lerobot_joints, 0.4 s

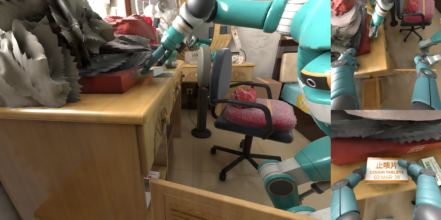R joints 129 58 -84 118 -124 92 6, 595 -99 847, 69 -14 -71, -12 -99 8, 77, tips 0 -51 146, 12 34 146, -12 53 146. L joints 84 70 2 102 -62 98 -138, 488 196 1005, 8 -76 -65, -94 16 -30, 126, tips 0 75 145, 12 -74 147, -12 -74 147. Torso joints 276. Camera 449 442 904, 17 -91 -37, -98 -17 -4
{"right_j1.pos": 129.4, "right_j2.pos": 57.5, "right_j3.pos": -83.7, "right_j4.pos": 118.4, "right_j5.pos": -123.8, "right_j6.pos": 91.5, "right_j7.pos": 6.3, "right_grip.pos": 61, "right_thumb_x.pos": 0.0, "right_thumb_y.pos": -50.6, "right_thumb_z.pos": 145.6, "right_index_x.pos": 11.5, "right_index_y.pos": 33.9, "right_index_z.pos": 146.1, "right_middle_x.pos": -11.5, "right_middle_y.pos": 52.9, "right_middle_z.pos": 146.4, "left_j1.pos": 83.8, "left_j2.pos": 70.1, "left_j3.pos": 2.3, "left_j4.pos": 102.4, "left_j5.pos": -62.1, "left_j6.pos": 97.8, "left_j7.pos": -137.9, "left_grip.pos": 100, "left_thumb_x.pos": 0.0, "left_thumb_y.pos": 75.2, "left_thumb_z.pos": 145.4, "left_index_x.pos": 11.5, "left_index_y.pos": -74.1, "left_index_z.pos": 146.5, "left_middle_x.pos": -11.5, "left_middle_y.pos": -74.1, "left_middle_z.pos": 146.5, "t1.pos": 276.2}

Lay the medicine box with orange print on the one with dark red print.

{"right_j1.pos": 131.6, "right_j2.pos": 56.6, "right_j3.pos": -83.3, "right_j4.pos": 126.0, "right_j5.pos": -120.8, "right_j6.pos": 96.2, "right_j7.pos": 12.6, "right_grip.pos": 49, "right_thumb_x.pos": 0.0, "right_thumb_y.pos": -41.0, "right_thumb_z.pos": 145.6, "right_index_x.pos": 11.5, "right_index_y.pos": 33.9, "right_index_z.pos": 146.6, "right_middle_x.pos": -11.5, "right_middle_y.pos": 39.5, "right_middle_z.pos": 147.2, "left_j1.pos": 84.1, "left_j2.pos": 70.2, "left_j3.pos": 2.2, "left_j4.pos": 102.4, "left_j5.pos": -62.1, "left_j6.pos": 97.9, "left_j7.pos": -137.8, "left_grip.pos": 100, "left_thumb_x.pos": 0.0, "left_thumb_y.pos": 75.2, "left_thumb_z.pos": 145.4, "left_index_x.pos": 11.5, "left_index_y.pos": -74.1, "left_index_z.pos": 146.5, "left_middle_x.pos": -11.5, "left_middle_y.pos": -74.1, "left_middle_z.pos": 146.5, "t1.pos": 275.0}
